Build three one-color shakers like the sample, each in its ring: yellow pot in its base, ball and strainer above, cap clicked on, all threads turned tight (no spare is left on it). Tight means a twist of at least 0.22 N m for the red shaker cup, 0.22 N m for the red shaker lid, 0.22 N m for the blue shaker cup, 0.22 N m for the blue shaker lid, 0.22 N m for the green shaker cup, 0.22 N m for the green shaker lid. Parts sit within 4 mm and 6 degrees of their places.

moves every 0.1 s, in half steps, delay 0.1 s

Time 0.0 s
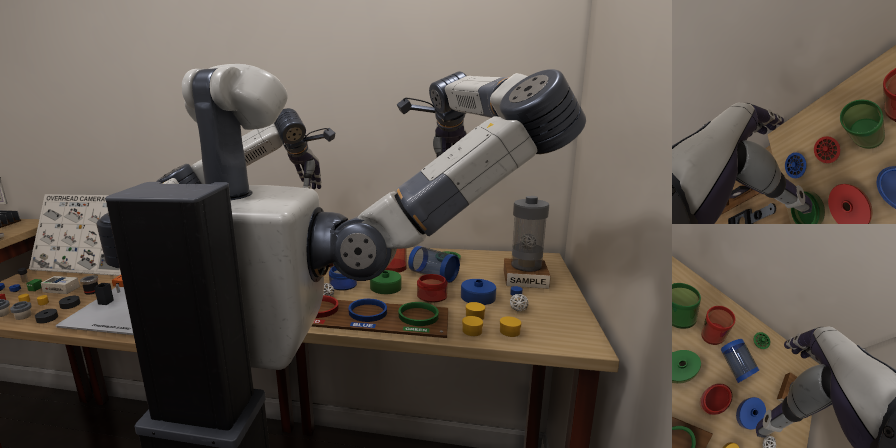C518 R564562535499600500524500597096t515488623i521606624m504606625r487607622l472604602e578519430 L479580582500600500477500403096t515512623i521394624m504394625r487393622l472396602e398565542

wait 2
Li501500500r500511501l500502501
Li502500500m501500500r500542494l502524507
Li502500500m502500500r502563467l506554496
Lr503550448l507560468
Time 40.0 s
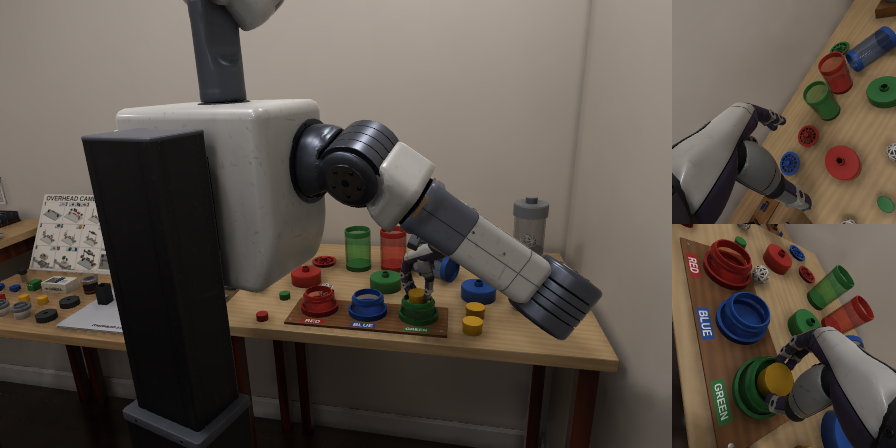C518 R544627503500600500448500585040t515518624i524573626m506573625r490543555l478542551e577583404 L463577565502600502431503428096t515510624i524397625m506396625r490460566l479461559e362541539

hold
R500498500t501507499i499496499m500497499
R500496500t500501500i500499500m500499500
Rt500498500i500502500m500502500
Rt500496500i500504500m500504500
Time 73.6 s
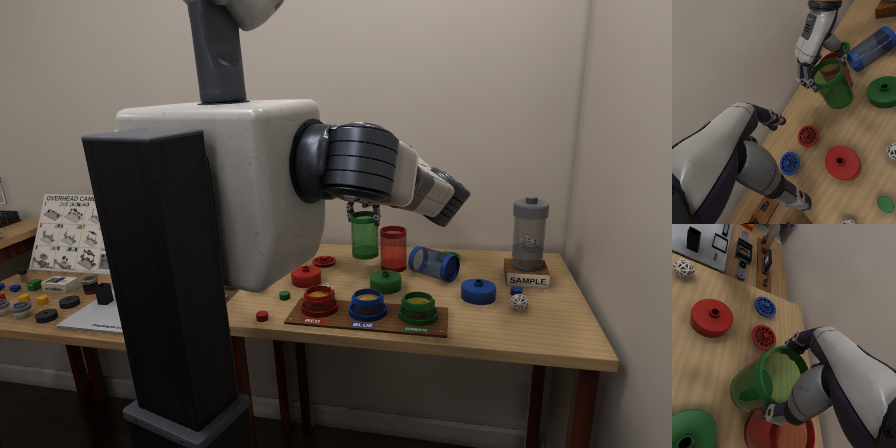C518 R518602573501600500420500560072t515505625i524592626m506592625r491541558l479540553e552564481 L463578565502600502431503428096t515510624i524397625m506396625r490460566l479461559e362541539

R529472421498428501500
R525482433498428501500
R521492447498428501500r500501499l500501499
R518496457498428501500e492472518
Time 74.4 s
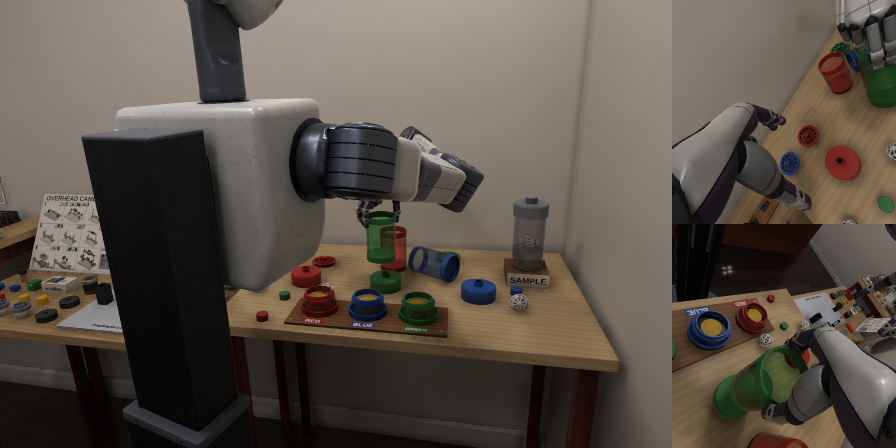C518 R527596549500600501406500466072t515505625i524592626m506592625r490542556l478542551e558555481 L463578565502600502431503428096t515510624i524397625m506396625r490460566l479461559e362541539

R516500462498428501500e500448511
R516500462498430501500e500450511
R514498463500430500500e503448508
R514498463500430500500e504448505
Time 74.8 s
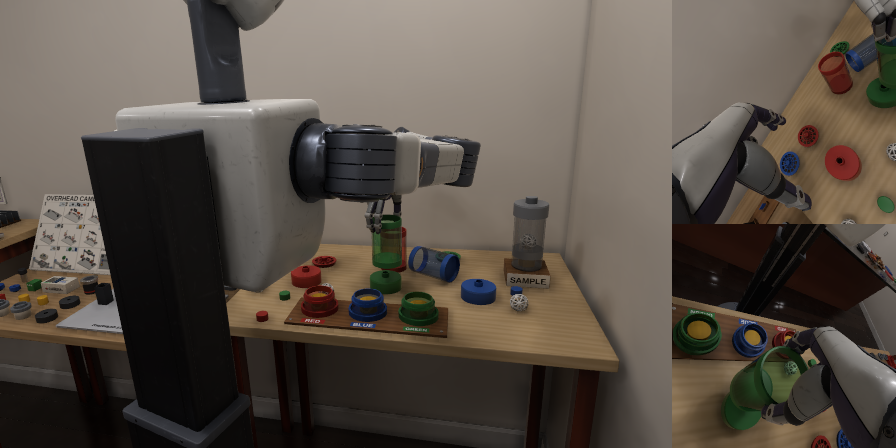C518 R530596541500600500434500425072t515505625i524592626m506592625r490542556l478542551e558545484 L463578565502600502431503428096t515510624i524397625m506396625r490460566l479461559e362541539

R518500455499430498500e513452495
R520500446497430499500e521444488
R526498433498430501500e532440476
R532498420498430501500e545446460
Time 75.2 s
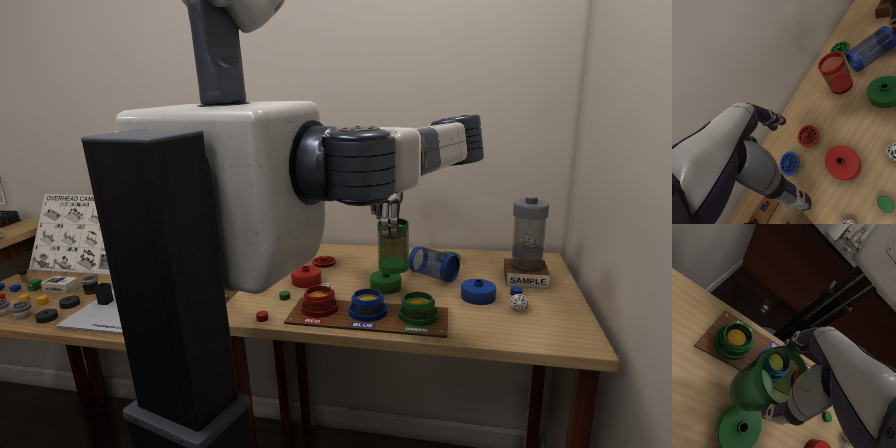C518 R533596532500600500478500402072t515505625i524592626m506592625r490542556l478542551e561534483 L463578565502600502431503428096t515510624i524397625m506396625r490460566l479461559e362542539

R536502408498430501500e552452449
R537498403498432501500e550452445
R533506411500438500500e545468447
R527514428500448500500
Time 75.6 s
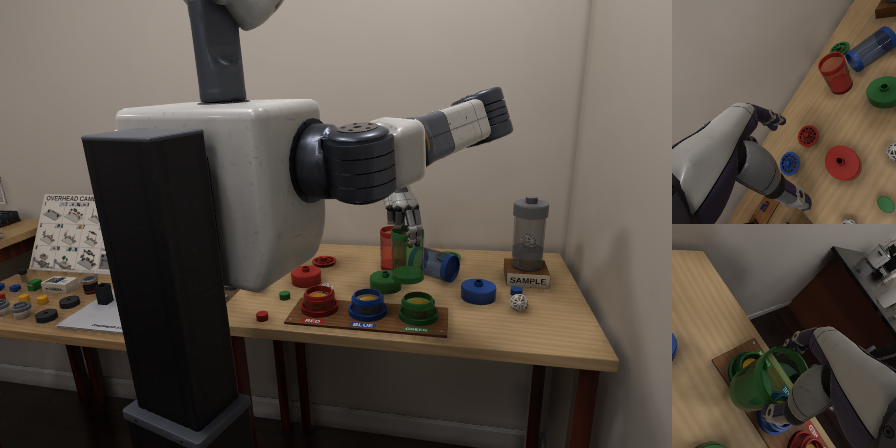C518 R540596514500600500527500404072t515505625i524592626m506592625r490542556l478542551e570523473 L463578565502600502431503428096t515510624i524397625m506396625r490460566l479461559e362541539

R517522453498466501500
R508522476498482501500
R502518493
hold
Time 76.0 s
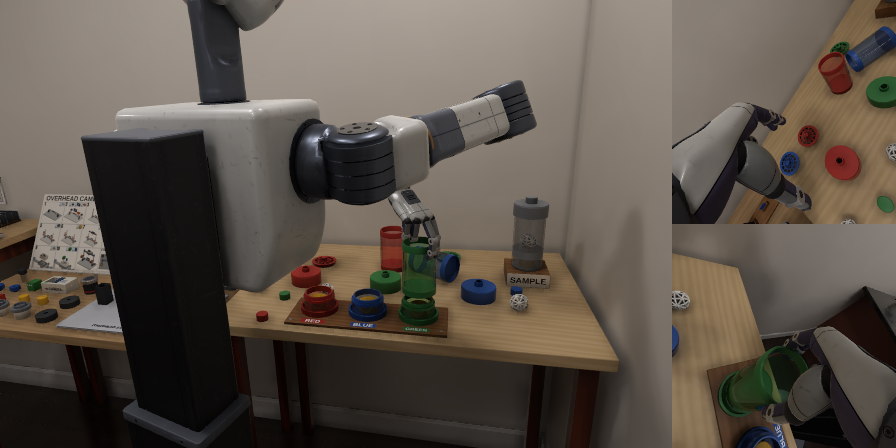C518 R544600503499600500552500414072t515505625i524592626m506592625r490542556l478542551e576522466 L463577565502600502431503428096t515510624i524397625m506396625r490460566l479461559e362541539

hold
R500498500
hold
hold
R500502500
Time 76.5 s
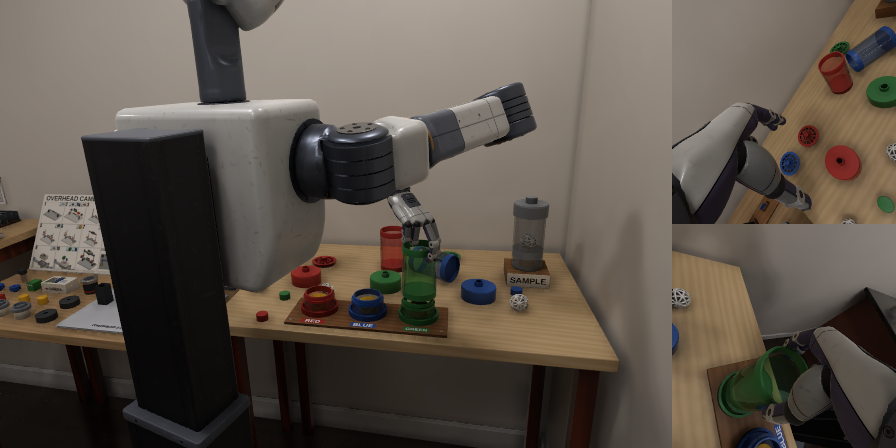C518 R544601503500600500552500415072t515505625i524592626m506592625r490542556l478542551e576523467 L463577565502600502431503428096t515510624i524397625m506396625r490460566l479461559e362541539

R497504499
R497508497
R496508495
R499508496
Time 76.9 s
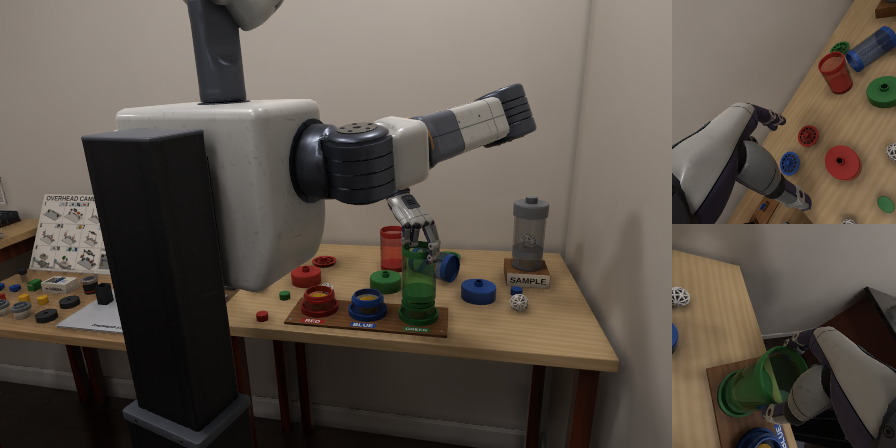C518 R544602503500600500552500414072t515505625i524592626m506592625r490542556l478542551e576524467 L463578565502600502431503428096t515510624i524397625m506396625r490460566l479461559e362541539

R499506498
hold
hold
R500500500
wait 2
R499500503
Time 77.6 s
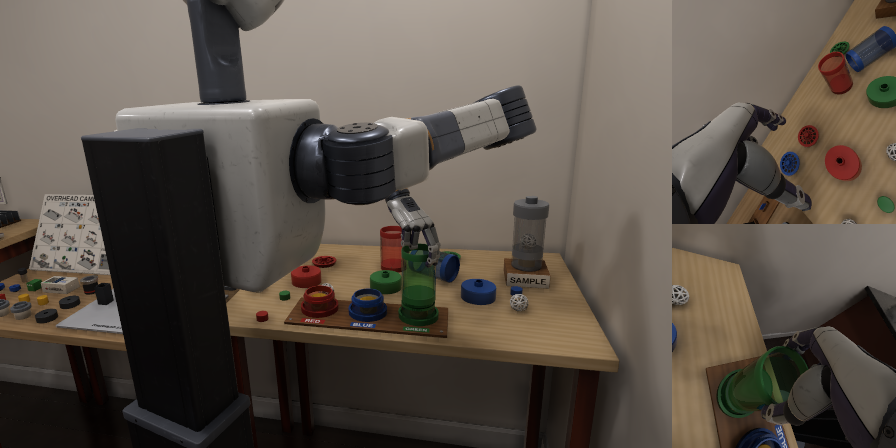C518 R544604502500600500552500414072t515505625i524592626m506592625r490542556l478542551e576524467 L463578565502600502431503428096t515510624i524397625m506396625r490460566l479461559e362541539

R500500504
R498500505
R500500504
hold
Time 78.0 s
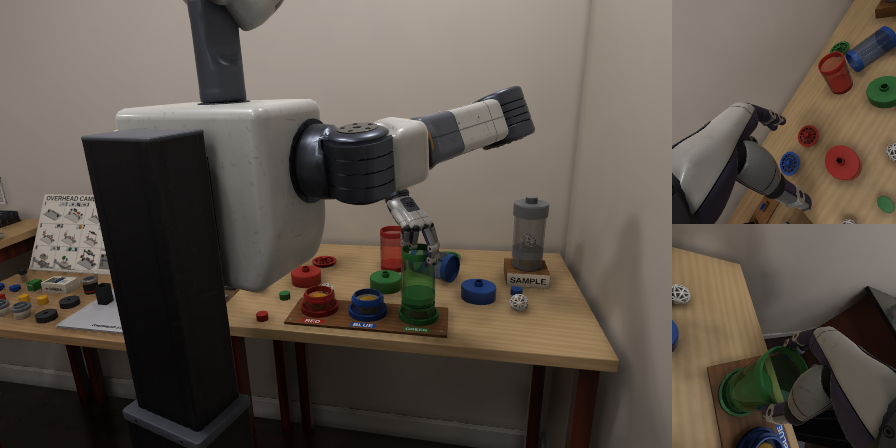C518 R544604503500600500552500414072t515505625i524592626m506592625r490542556l478542551e576525467 L463578565502600502431503428096t515510624i524397625m506396625r490460566l479461559e362541539

Rt500530496i498485500m501484498r500501500
hold
hold
hold
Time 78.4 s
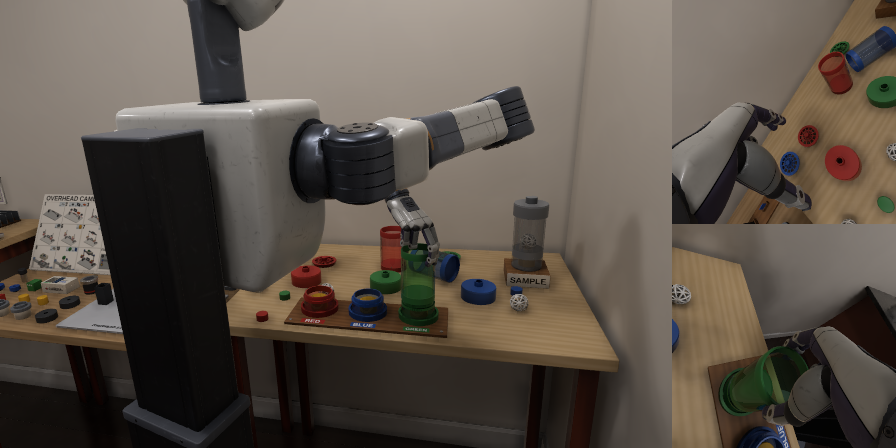C518 R544604503500600500552500414072t514505624i524592626m507592625r490543556l478542551e576525467 L463578565502600502431503428096t515510624i524397625m506396625r490460566l479461559e362541539

R500500500
R500502500
R500506500
R500510500t503530497
R500510500
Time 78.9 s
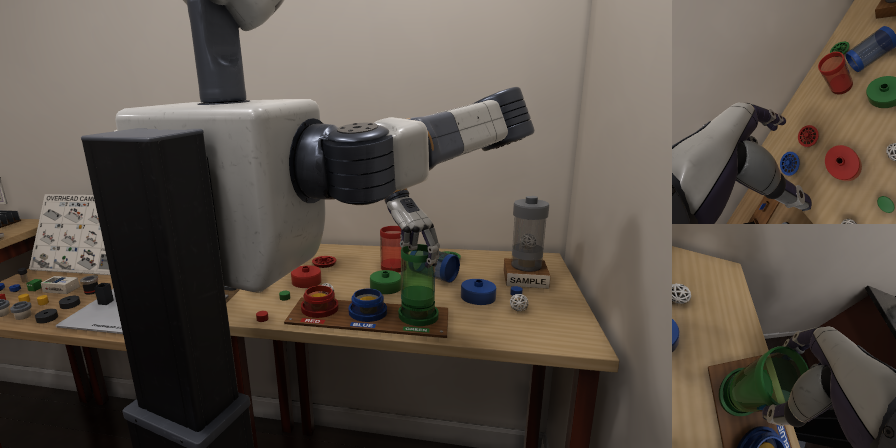C518 R544605503500600500552500414072t514505624i524592626m507592625r490543556l478542551e576525468 L463578565502600502431503428096t515510624i524397625m506396625r490460566l479461559e362541539

R498508501
hold
hold
R500506500500500500500
hold
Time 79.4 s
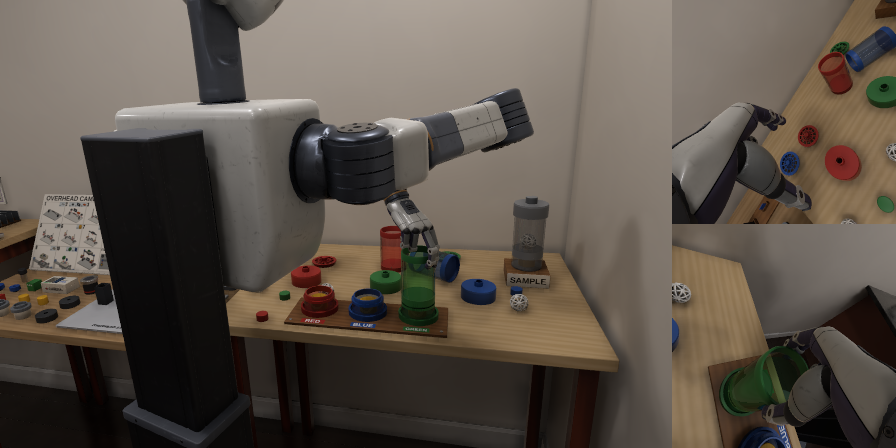C518 R544605503500600500552500414072t515505624i524592626m507592625r490543556l478542551e575526468 L463577565502600502431503428096t515510624i524397625m506396625r490460566l479461559e362541539

hold
R498510501
R498514501500508500500
R501514502500544500500e502514499
R501514502500586500500e509520490
R501514502501610502500e522524473
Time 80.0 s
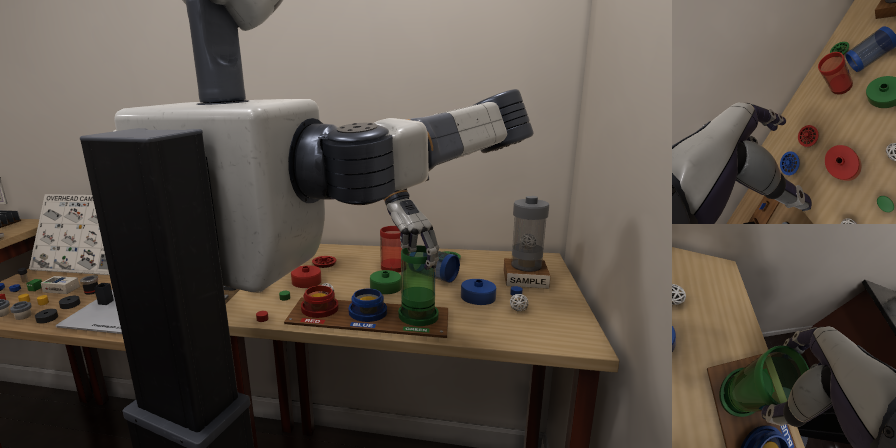C518 R544605503500600500542500409072t515505624i524592625m507592625r490543556l478542551e576526468 L463577564502600502431503428096t515510624i524397625m506396625r490460566l479461559e362541539

R500514500501616502500e530524459
R502514499501618502500e533522452
R500514500501618502500e537518439
R500514500501618502500e540518430
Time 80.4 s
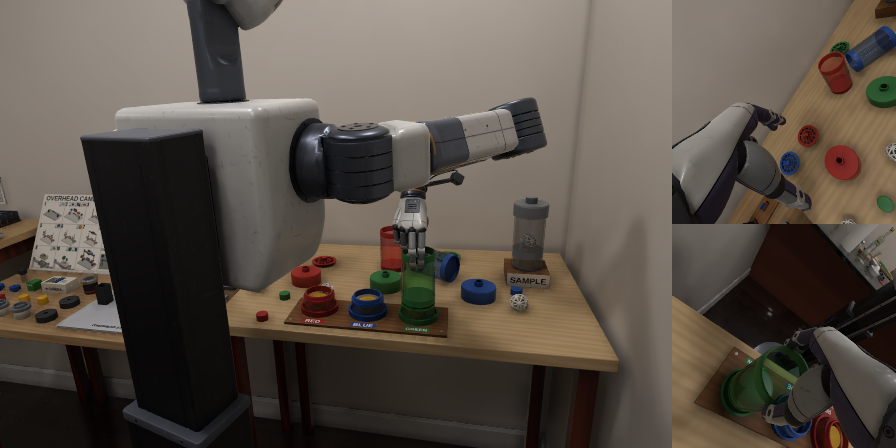C518 R544606503500600500467501406072t515504624i524592625m507592625r490543556l478542551e581530461 L463578564502600502431503428096t515510624i524397625m506396625r490460566l479461559e362541539

R499512498501618502500e540512417 Le500498500
R501512497500616500500m499486499e539510409
R501512497500618500500e534502400
R499512498501616502500e528498402
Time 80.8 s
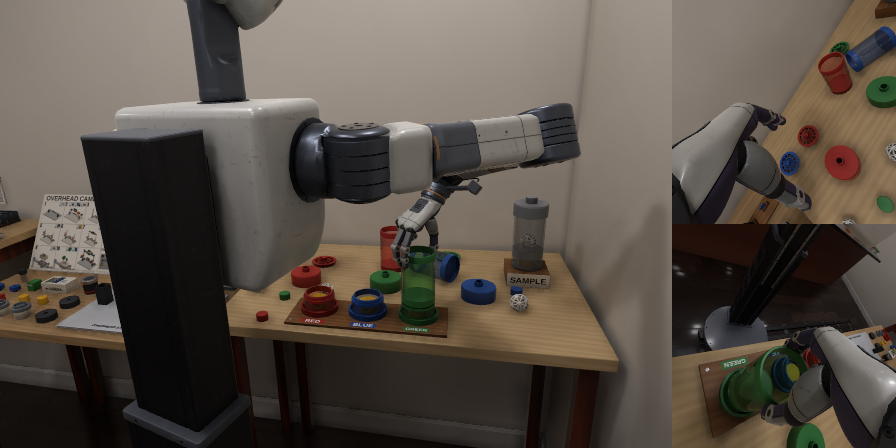C518 R544606503501600500409501459072t515504624i524591625m507591625r490543556l478542551e589531445 L463578564502600502431503428096t515510624i524397625m506396625r490460566l479461559e362541539

R499512498501618502500e522492403
R499512498501608502500e514488416
R497512499500602500500e507476433
R497512499500588500500e502468454
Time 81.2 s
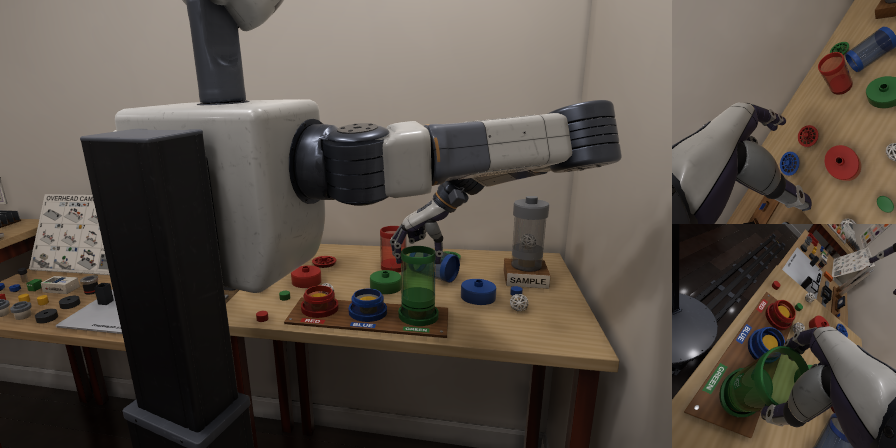C518 R544606503500600500407500536072t515504624i524591625m506591625r490543556l478542551e593529426 L463577564502600502431503428096t515510624i524397625m506396625r490460566l479461559e362541539

R497512499501574502500e498462477
R497512499501562502500e499474485
R497512499500558500500e501498485
R495512498498558501500e504532477
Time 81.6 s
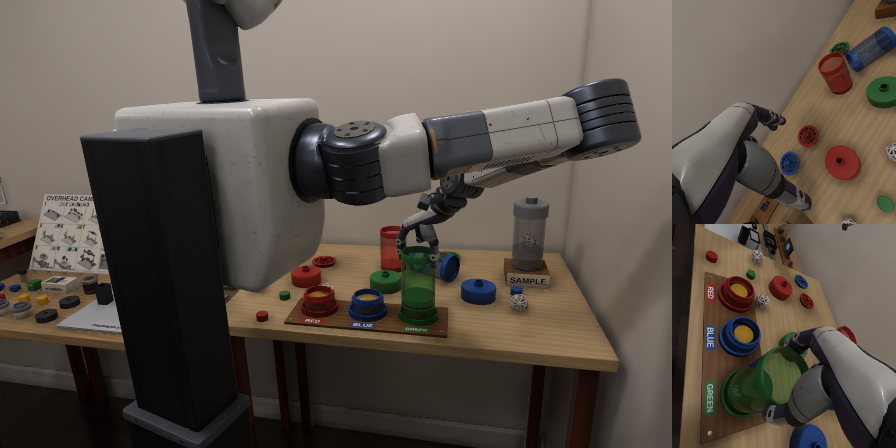C518 R544606503501600500438500578072t514504624i523591625m506591625r490543556l478542551e593522419 L463577564502600502431503428096t515510624i524397625m506396625r490460566l479461559e362541539

R497512499499562503500
R499512498501568502500t505531497i499487500
R497510499500572500500
R498510501500584500500
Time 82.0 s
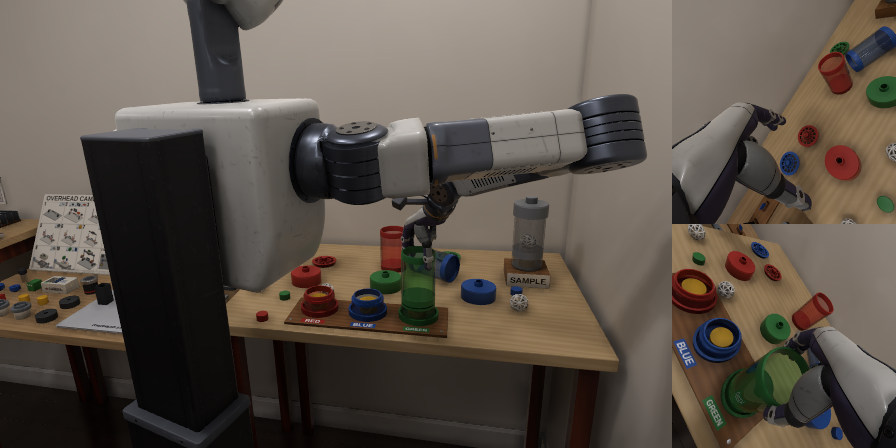C518 R544606503500600500476500597072t512504624i523591625m506592625r490543556l478542551e594528415 L463577564502600502431503428096t515510624i524397625m506396625r490460566l479461559e362541539

R496510501500596500500e496536559
R496510501500606500500t506531497m500485499e494530588
R496510501500612500500e484532612
R498510501500614500500e472536621
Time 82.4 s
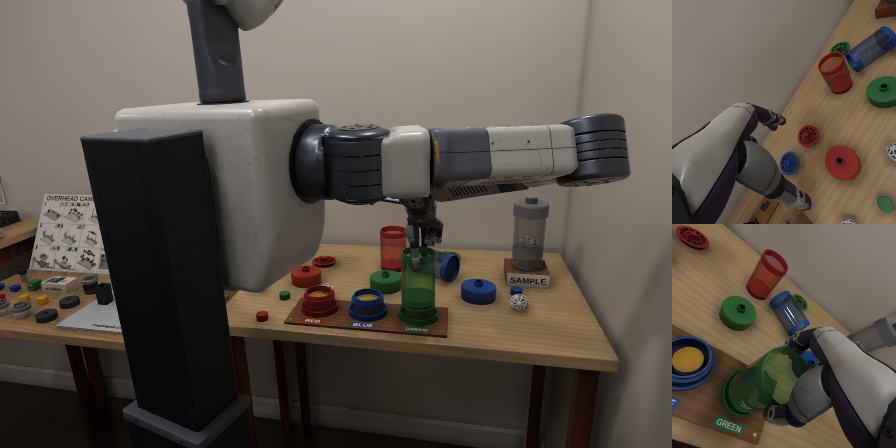C518 R544606503500600500538500592072t513504624i523591625m506592625r490543556l478542551e593534425 L463577564502600502431503428096t515510624i524397625m506396625r490460566l479461559e362541539

R496510501500616500500e465540619
R497510503500618500500e456534617
R496510501498616501500e453502609
R498508501497580499500e466486574
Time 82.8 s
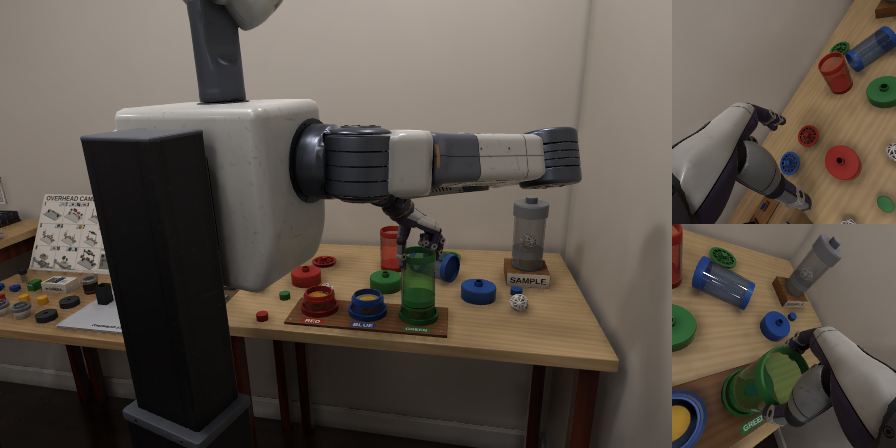C518 R544606503499600501593500537072t514505624i523592625m506592625r490543556l478542551e587541447 L463577564502600502431503428096t515510624i524397625m506396625r490460566l479461559e362541539

R498508501499536498500e482486537
R498508501500510500500e493502511
Re496502506
hold
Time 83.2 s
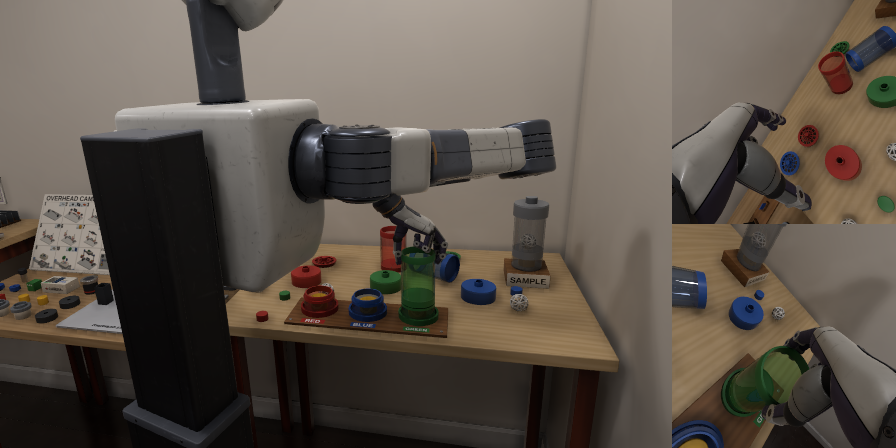C518 R543606503500600501600500502072t515505624i523592625m506592625r490543556l478542551e583538457 L463578565502600502431503428096t515510624i524397625m506396625r490460566l479461559e362541539

hold
R499504503t502518500i499491501m500491500
R498500501t500503500i500498500m500498500e501490502
R500500500t500498500i500502500m500502500e496488506
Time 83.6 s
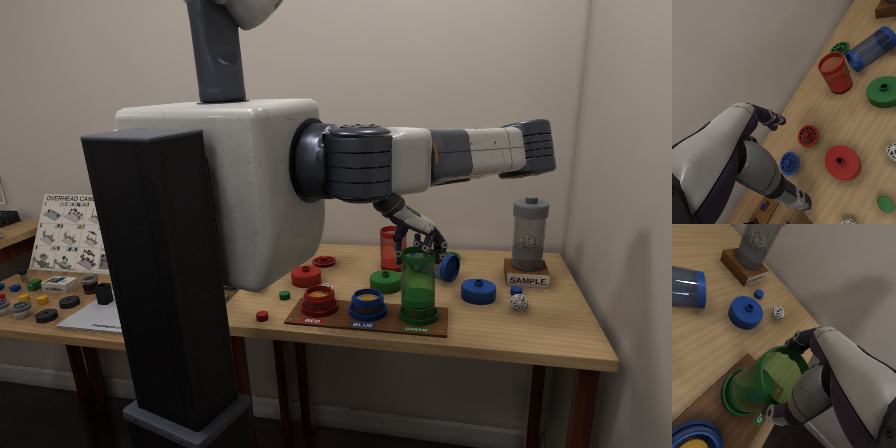C518 R543606503500600500600500502073t515505624i523592625m506592625r490543556l478542551e583538457 L463577565502600502431503428096t515510624i524397625m506396625r490460566l479461559e362541539

Rt500497500i500504500m500504500
Rt500491500i500507500m500507500r500499501l500499501
Rt500486499i500511499m500514500r500500503l500500503
Rt500490499i500506500m500508500r500498506l500499504
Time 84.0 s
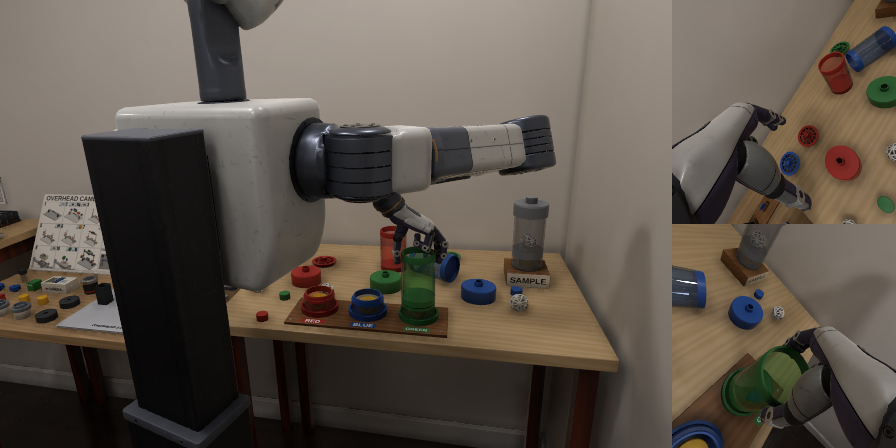C518 R543606503500600500600500502083t515500624i523598625m506597625r490543556l478542551e583536457 L463577565502600502431503428096t515510624i524397625m506396625r490460566l479461559e362541539

R500500500500492500500m500502500r500499503l501497504e502484499
R500500500500456500500r500497504l501498505e512472481
R500500500500418500500t500501500r500498504
R501498497500396500500l500500502
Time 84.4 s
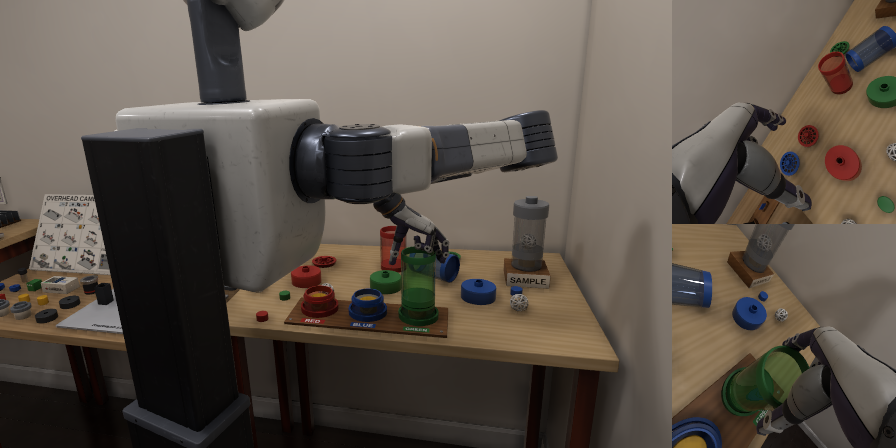C518 R543606503500600500599500513096t515490623i524604625m506604625r490541561l479539556e583533456 L463578565502600502431503428096t515510624i524397625m506396625r490460566l479461559e362541539

R500498496500390500500l500500502
R501500497500388500500r500501501
R501500497500388500500r500501501e527482381
R502500499500388500500
